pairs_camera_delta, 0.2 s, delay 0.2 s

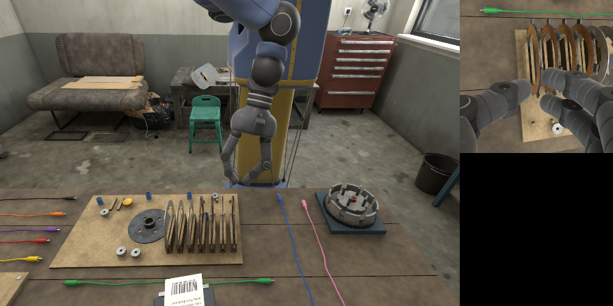R 29 59 606, -22 95 20, -98 -22 -2, 9, tips 0 -17 177, 15 15 178, -15 15 178. Base. Camera 579, 1 -82 -57

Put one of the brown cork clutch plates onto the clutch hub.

position x=-13 y=+11 z=+0 rotation rx=+0.1 ry=-3.4 rz=-1.0 grip=-1 thumb thumb_x=+0 thumb_y=+0 thumb_z=+0 index index_x=+0 index_y=+0 index_z=+0 middle middle_x=+0 middle_y=+0 middle_z=+0 | base forward=+0 left=+0 turn_left=+0.0
